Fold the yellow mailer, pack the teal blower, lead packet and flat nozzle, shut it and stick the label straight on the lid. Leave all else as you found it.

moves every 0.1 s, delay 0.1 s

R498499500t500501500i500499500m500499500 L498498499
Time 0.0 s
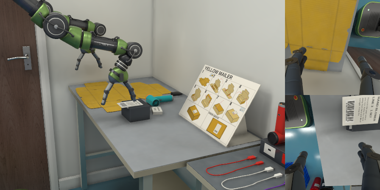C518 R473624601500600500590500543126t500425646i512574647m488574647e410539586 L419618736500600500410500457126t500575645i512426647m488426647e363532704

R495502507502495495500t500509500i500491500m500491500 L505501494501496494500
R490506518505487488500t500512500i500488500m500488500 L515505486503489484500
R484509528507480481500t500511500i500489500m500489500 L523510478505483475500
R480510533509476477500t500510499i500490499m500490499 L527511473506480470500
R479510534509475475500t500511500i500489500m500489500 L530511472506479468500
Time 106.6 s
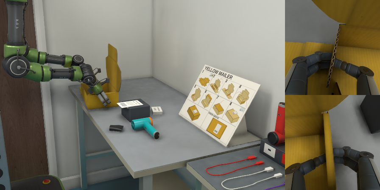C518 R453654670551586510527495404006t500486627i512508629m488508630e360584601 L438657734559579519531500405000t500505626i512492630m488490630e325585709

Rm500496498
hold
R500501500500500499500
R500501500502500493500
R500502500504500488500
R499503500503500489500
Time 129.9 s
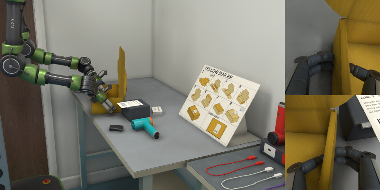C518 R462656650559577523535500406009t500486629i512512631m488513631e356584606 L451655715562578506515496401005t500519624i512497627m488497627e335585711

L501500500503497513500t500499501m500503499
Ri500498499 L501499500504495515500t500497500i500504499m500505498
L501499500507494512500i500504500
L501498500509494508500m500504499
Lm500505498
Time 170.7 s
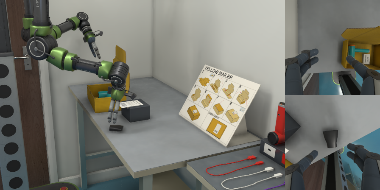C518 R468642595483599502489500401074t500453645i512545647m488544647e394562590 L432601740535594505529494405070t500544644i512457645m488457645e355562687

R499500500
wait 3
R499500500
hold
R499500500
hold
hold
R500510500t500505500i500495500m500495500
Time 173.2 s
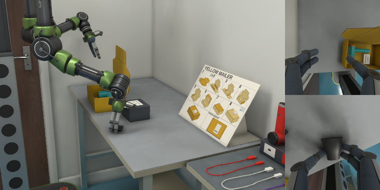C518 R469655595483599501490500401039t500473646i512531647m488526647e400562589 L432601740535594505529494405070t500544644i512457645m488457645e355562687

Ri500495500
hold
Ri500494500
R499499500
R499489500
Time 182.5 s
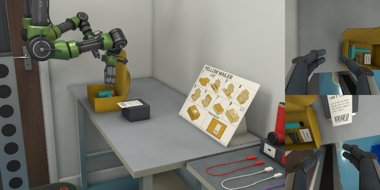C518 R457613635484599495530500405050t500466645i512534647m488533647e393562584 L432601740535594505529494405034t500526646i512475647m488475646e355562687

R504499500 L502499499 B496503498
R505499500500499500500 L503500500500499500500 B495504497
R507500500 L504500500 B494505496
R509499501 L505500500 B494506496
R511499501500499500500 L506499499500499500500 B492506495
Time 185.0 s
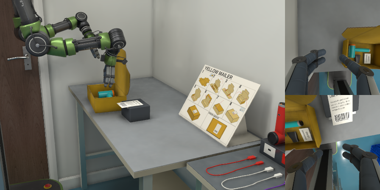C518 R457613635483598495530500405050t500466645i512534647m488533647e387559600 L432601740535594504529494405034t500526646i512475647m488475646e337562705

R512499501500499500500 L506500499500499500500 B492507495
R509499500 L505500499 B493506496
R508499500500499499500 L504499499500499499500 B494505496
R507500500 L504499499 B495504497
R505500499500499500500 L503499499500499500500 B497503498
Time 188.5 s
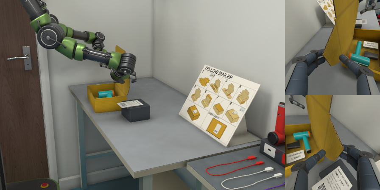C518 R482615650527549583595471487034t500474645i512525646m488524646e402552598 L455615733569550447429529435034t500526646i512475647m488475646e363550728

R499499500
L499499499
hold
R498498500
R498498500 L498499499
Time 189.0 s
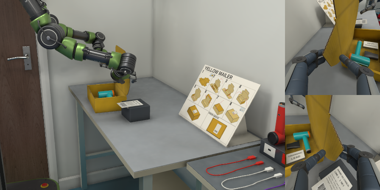C518 R482615650527549583595471487034t500474645i512525646m488524646e402552598 L455615733569550447429529435034t500526646i512475647m488475646e363551728

R498498500
hold
hold
Rt500503500i500497500m500497500 Lt500496500i500503500m500503500
Rt500505500i500496500m500496500 Lt500495500i500505500m500505500
Rt500505500i500496500m500496500 Lt500495500i500505500
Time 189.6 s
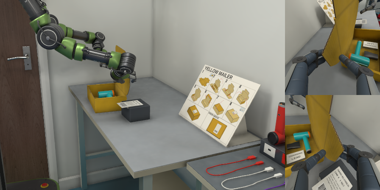C518 R481615650527549583595471487029t500476645i512523646m488522646e402552598 L455615733569550447429529435029t500523646i512477647m488477646e363551728

Rt500505500i500496500m500496500 Lt500495500i500505500m500505500
Rt500505500i500496500m500496500 Lt500495500i500505500m500505500
Rt500505500i500496500m500496500 Lt500495500i500505500m500505500
Rt500505500i500496500m500496500 Lt500495500i500505500m500505500
Rt500505500i500496500m500496500 Lt500495500i500505500m500505500
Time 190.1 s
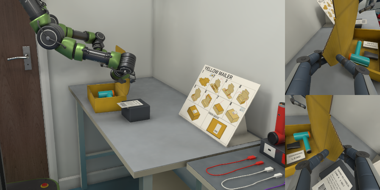C518 R481615650527549583595471487016t500484645i512517646m488517646e402552598 L455615733569550447429529435014t500516646i512484647m488484647e363551728

Rt500505500i500496500m500496500 Lt500495500i500505500m500505500
Rt500505500i500496500m500496500 Lt500495500i500505500m500505500
Rt500505500i500496500m500495500 Lt500495500i500506500m500505500
Rt500505500i500496500m500495500 Lt500495500i500506500m500505500
Rt500505500i500496500m500495500 Lt500499500i500501500m500505500
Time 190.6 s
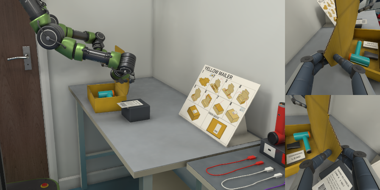C518 R481615650527549583595471487003t500491646i512512647m488511647e402552598 L455615733569550447429529435002t500509646i512490648m488490647e363551728

Rt500500499i500495500m500500499 L499499499t500496498i500503498m500503499
Rt500503498i500498499m500497499 Lt500493496i500506497m500505497
Rt500507497i500496498m500494498 Lt500489495i500509496m500507496
Rt500511495i500494497m500492497
Rt500510496
Lt500491496
Ri500493497
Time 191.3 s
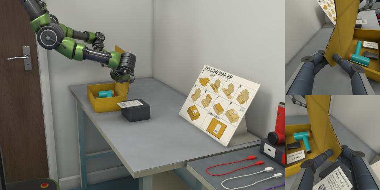C518 R481615650526550583595471487000t500493645i512510646m488510646e402552598 L455615733569550447429529435000t500508645i512491647m488491646e363551728

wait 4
R498499499500501500500 L499498500500499500500
R494499499498506502500 L495498497500493502500
R488498499496513505500 L490498494500486506500
R483498500495519508500 L485498491499481509500
R480497500495521509500 L483497490499479510500
R481497502496521510500 L485497488498479510500
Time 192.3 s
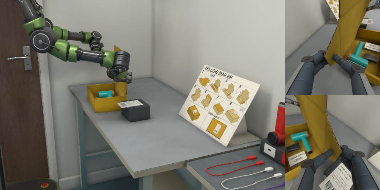C518 R477615649537556574593478471000t500494645i512509646m488511647e389557598 L452615731573556460440522423000t500507645i512492646m488490647e352557720

R483498504497521510500t500507497i500495498m500490496 L487498487497479510500i500507497m500510496
R484499506498521511500 L490499486495479510500
R484500508500521511500m500488495 L492499484494479509500
R484499509501521511500 L493499484493479508500t500494497m500512495
R485499509502521511500 L493499483492479508500
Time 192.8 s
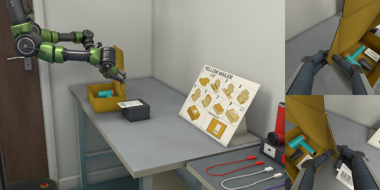C518 R471614651548565559582490444000t500494644i512510646m488511646e374561598 L448615727573565480465510407000t500507644i512492646m488490647e340561710

R486498510503521511500 L494499483491479507500
R487499511504521511500 L496498482490479506500t500493497m500509496
R488499512505521510500 L497499483490479506500
R490500513506521510500i500494498m500491497 L499499483489479505500
R491500513507521509500 L500499484489480504500
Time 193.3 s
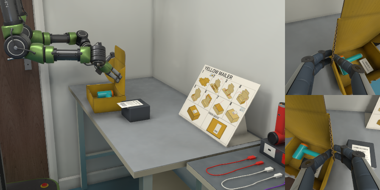C518 R466614655553571546561505421000t500494645i512510646m488510646e364562597 L446614721570571493495495400000t500507645i512492646m488491646e331562704

R492500513508520508500 L501500484489480502500
R490503510509515503500 L498502486491485497500
R488506505510509497500 L494506488493491491500
R484511500511502490500 L488510491497498485500
R483514496512498484500 L485513494500502480500i500505498m500507497
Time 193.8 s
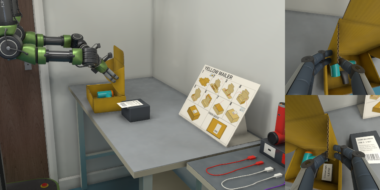C518 R463615659561566544545518412000t500493645i512509645m488509646e356562595 L445615715575566498514482403000t500508645i512493646m488492646e323562700

R482517494512495481500 L483516495502505478500
R483519494511494480500 L484518495503506477500
R484521494510493479500 L485520495504507477500
R486522495510492479500 L486521496504507477500
R488523495510492479500t500509496i500496499m500493497 L488522497504508477500
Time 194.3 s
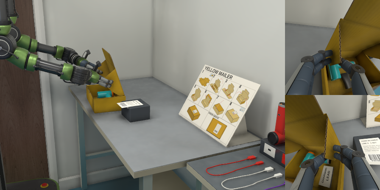C518 R456621656572538559557517420000t500492645i512509645m488509646e352562595 L438622713592538493500483401000t500508645i512493645m488492645e320562698

R490523496509492479500 L490523498505508477500
R491524497509493479500 L492523498505508477500
R492523498508493479500 L493523498505507479500t500490496i500504500
R495517499506495485500 L496516498504505485500
hold
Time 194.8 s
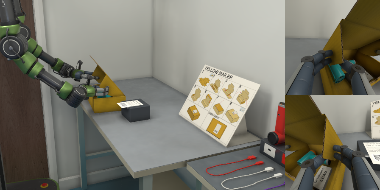C518 R452630655572508569568508427000t500492646i512509645m488509646e367562597 L434630712599509485486492401000t500509646i512493645m488492645e334562707

L500503499
hold
hold
L500500499500501500500
Li500504499m500506498
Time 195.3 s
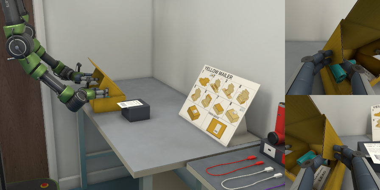C518 R452630655572506569569507428000t500492646i512509645m488509646e369562597 L434630712599506485485493401000t500509646i512492646m488491646e336562708

R500500500499498499500t500516492i500492498m500489496 L500500500501502500500t500495498i500502500m500503499
R501500499497495499500t500521488i500489496m500485493 L500500501504504501500t500501500i500500501m500499500
R501500498496495499500i500488496 L491497499503505504500t500502500i500498500m500498500
R501500499497496499500m500484493 L476492493500503508500t500503500i500497500m500497500
L464485496496502515500t500503500i500496500m500496500
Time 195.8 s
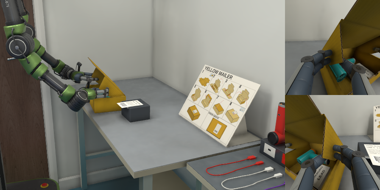C518 R452630654570508571571504430000t500493645i512508645m488509646e369562597 L431630712598511481481494402005t500511646i512489646m488489646e332562706

L459479507495503521500t500509500i500492500m500491500
L469470524499505526500t500516499i500483500m500483500
L483463536504506528500t500524498i500477500m500477500
L501455535513506525500t500523499i500477500m500478500
L517448526523506519500t500515500m500486500
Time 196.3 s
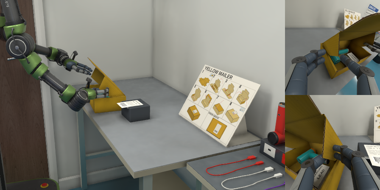C518 R452630654569507572572503430000t500493645i512509645m488509646e369562597 L420618720586544476479489403052t500536645i512467647m488466646e319562695

L529442514530506513500t500506500
L535439508534506509500
L536439503535506508500
L535440501536507508500
L532449489537507509500
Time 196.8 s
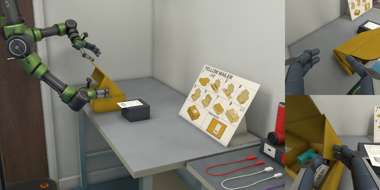C518 R452630654569507572572503430000t500493645i512509645m488509646e369562597 L433594725575566496468531410065t500542645i512460646m488460646e323562700

L526463473537507509500
L519479454537507509500
L512490442536507508500
L509497435536507508500
L507501432535507508500
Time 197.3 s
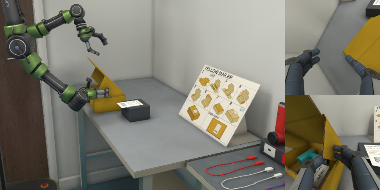C518 R452630654569507572572503430000t500493645i512509645m488509646e369562597 L442585707567569526454567442065t500542645i512460646m488460646e331562702

L501506441529506507500
L490512457520504505500
L480520475
L475525486503501502500
L478529493499501503500
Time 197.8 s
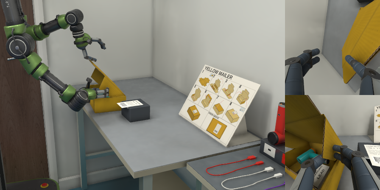C518 R452630654569508572572503430000t500493645i512508645m488509646e369562597 L438590690564564542446577465064t500541645i512460646m488460646e332562699

L484532496497501505500
L492534499496500505500
Rt500521487i500490496m500485493 L499535501496500505500t500503500
L505533503t500506501
L510530505t500509501
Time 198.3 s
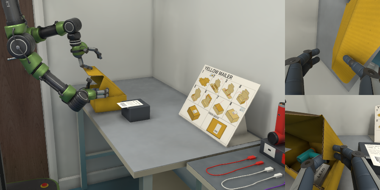C518 R452631654569508572572503431000t500493645i512508645m488509646e370562597 L435603689560570538441571462058t500535644i512460646m488460646e330562700

L511523505t500510501
Lt500512501
L504506502t500509501
Lt500506501
Lt500503501
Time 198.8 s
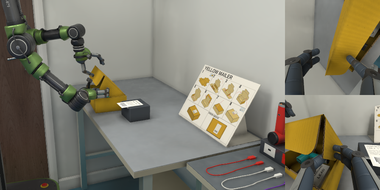C518 R452630654569508572572503430000t500493645i512509645m488509646e370562597 L437609690559571538440571462069t500546646i512460646m488460646e332562700

Rt500520488m500486494 Lt500504500i500501500m500501500
Rt500510495i500495498m500493497 L499503500499501501500t500491500i500505500m500505500
Rt500499500i500500501m500500501 L498508498497501503500t500489499
R491498498500498501500t500498500i500502500m500502500 L499511497496501506500t500489499i500505500m500505500
R479495494500498503500t500498500i500503500m500503500 L501511497495501508500t500495500i500505500m500505500
R473492486500497506500t500497499i500504499m500503499 L503509498494500509500t500495500
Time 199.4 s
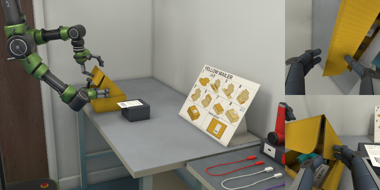C518 R451630654568508573573504431004t500490646i512511646m488512647e367562597 L437612689556575535437566461055t500537645i512464646m488465646e334562699

R475490475499498509500t500490500i500509500m500508500 L504507499493500509500t500496500i500503500m500503500
R485488463498498512500t500490500i500509501m500509500 L503507498494501508500t500487498i500509499m500509499
R494487453496499514500t500492500i500505501m500505500 L503507497496503505500t500480495i500516497m500516497
R500489458496500513500i500502501m500502500 L501509497498504502500t500501501i500499500m500500501
R501494474t500499500 L500511497500504500500t500507502i500494501
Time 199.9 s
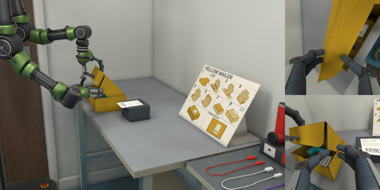C518 R443626641564521574573513433023t500479645i512519646m488520646e354562597 L437615688548583529428556458034t500525643i512475645m488472646e339561698

L498514496501503496500t500511503i500491502m500495501
L495517497503502493500t500507502i500496501m500497500
L493519497504501491500t500504501i500499500
L493521498504500491500
L494517498503500493500t500501500m500501500
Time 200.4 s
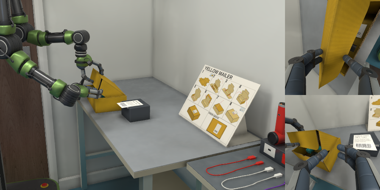C518 R444625636563525573572516433024t500479645i512520647m488520646e354562597 L436621686554579530431562462052t500536646i512467647m488466647e334562699

L497511500t500496499i500503499m500503499
Lt500492498i500505499m500505499
hold
Lm500505499
hold
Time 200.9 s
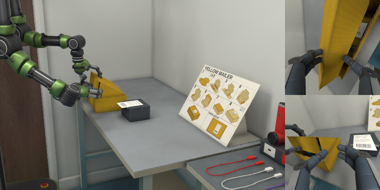C518 R444625636563525573572516433024t500479645i512520647m488520646e354562597 L435625686557575532434566464049t500534645i512468646m488466646e332562699

Lm500505500
Lt500495500i500505500
hold
R500500500
hold
Li500504499
hold
Lt500496499m500504499
L500502500t500498500i500502500m500503500
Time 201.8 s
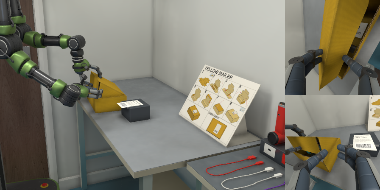C518 R444625636563525573572516433024t500479645i512520647m488520646e354562597 L435625686558575532434566464049t500534645i512469646m488467647e332562699

R499499500 L497509500500500500500t500499500i500501500m500501500
L493515498500500501500t500501500i500499500m500499500
L487514496497500505500
L483509494494500509500
L481504493492500514500
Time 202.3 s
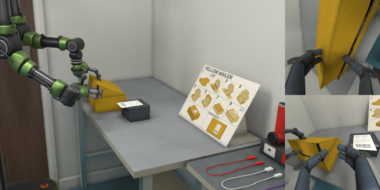C518 R444625636563525573572516433024t500479645i512520647m488520646e354562597 L432629684555578530431562462056t500536646i512464647m488462647e332562700

L479505493491500516500t500496499i500506499m500506499
L480512494491500516500t500495499i500510499m500510499
L483521495493500513500
L486528497495500510500
L487533498
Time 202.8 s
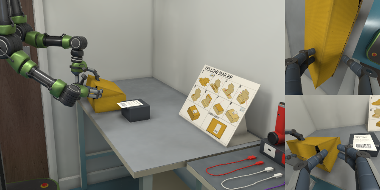C518 R444625636563525573572516433024t500479645i512520647m488520646e354562597 L427630682543588522424548457070t500531645i512444645m488443645e334562699

L487535499
L488535500
hold
L491526503
L491511504497501510500
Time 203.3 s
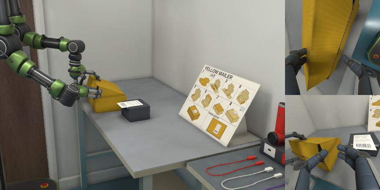C518 R443625636563524573572515433024t500479645i512520647m488520646e354562597 L426634681546585524426552458083t500531645i512431642m488429641e333562699

L490498508497501509500
L486492520497500508500
L480492534498499507500
L475498548499498505500
L475502555
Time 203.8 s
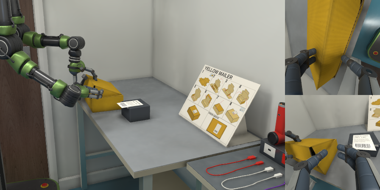C518 R444625636563525573572516433024t500479645i512520647m488520646e354562597 L422629689544587523423550459056t500531645i512458646m488456646e327562701

L476505559499499502500
L477505560
L478505560500498501500t500498500i500507500m500508500
L478505559
L479505559501498500500i500506500
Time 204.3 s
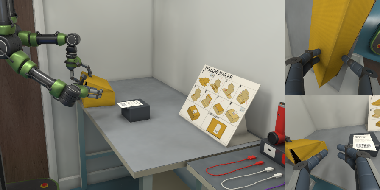C518 R444625636563525573572516433024t500479645i512520647m488520646e354562597 L414628712544587523424550459053t500532645i512463646m488460646e317562701

L479505555
L485505540
Lm500507500
hold
hold
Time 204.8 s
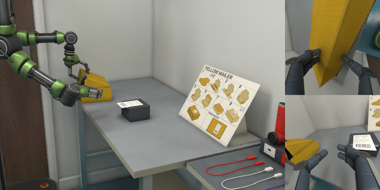C518 R444625636563525573572516433024t500479645i512520647m488520646e354562597 L409628725545586524424551459053t500532645i512463646m488461646e315562699

hold
L498504504500499500500
L500503505500500500500
L502504505
L503504505
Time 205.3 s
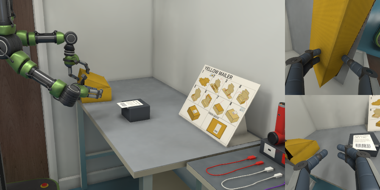C518 R444625636563525573572516433024t500479645i512520647m488520646e354562597 L410628726545586524424551460052t500532645i512464646m488462646e315562699

L504506505
L505507505
L505509505
L504511505t500497500i500505500m500506500
hold
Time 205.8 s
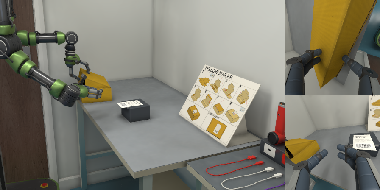C518 R444625636563525573572516433024t500479645i512520647m488520646e354562597 L411628726546586524424552460052t500533645i512465646m488462646e316562699

hold
hold
L500504504500501499500
L499499504501503498500
L500497504502503496500
L501496504502501495500m500506500
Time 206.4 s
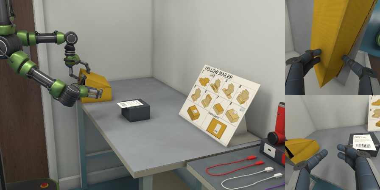C518 R444625636563525573572516433024t500479645i512520647m488520646e354562597 L411628726548585524424553463052t500533645i512465646m488463646e314562699

L502496503503500494500i500504500m500504500
L503495502503500494500t500494499i500504500m500504500
L503497501502500496500
L502498501i500503500
hold
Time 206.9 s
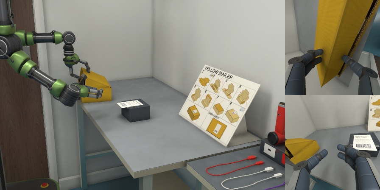C518 R444625636563525573572516433024t500479645i512520647m488520646e354562597 L412627727553581526428559465048t500532645i512469646m488467646e312561698

Lt500496500
hold
hold
L499504501501500498500t500497500i500501500
L499508501502501496500t500498500m500501500
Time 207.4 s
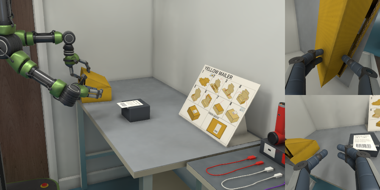C518 R444625636563525573572516433024t500479645i512520647m488520646e354562597 L412626727553580526428559465047t500532645i512469646m488467646e311561698

L498511501502501496500t500499500
L497511501502501496500i500499500
L497510501501500497500t500500501m500500501
L497509500501500497500
Lt500499500i500501500
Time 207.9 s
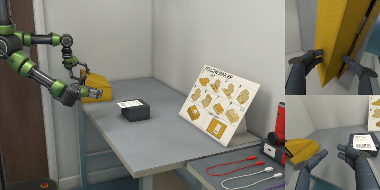C518 R444625636563525573572516433024t500479645i512520647m488520646e354562597 L411630727558577528431564467049t500534646i512468646m488467647e308561697

Lm500501499
hold
hold
L498499500498501505500t500499500i500501500m500501500
L496498498495501511500t500500501i500500501m500500501
L495498498493501516500t500501500i500499500m500499501
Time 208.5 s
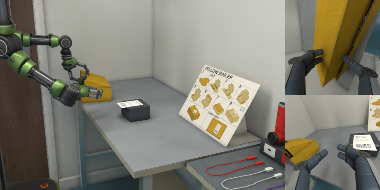C518 R444625636563525573572516433024t500479645i512520647m488520646e354562597 L410631727557578527429563467050t500534646i512468647m488466646e310561697

L494500498492501518500
L493505498493501515500
L491510497495500510500
L490515497497500506500
L491516497
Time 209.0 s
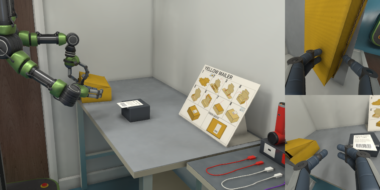C518 R444625636563525573572516433024t500479645i512520647m488520646e354562597 L408633726540590519419544462053t500535646i512465647m488463647e317562699

L493517498i500503499m500503499
L495516499
L497515499i500504499m500503499
L498513500i500504500
Lm500502500
